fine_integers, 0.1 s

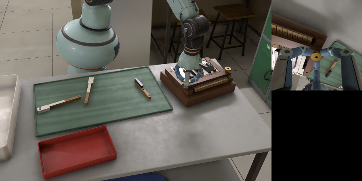R 375 -437 91, 0 0 -100, -95 -32 0, 22, tips 0 -19 132, 16 10 132, -16 9 132. Base. Camera 192 -1398 818, -2 78 -63, 100 4 1
37515,-43721,9083,25508,-18287,69,2208,0,-1945,13194,1615,957,13226,-1643,935,13199,0,0,0

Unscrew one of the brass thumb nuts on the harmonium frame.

37500,-43719,9158,28923,-12227,71,747,0,-1659,13022,1196,686,12927,-1199,679,12928,0,21,-1
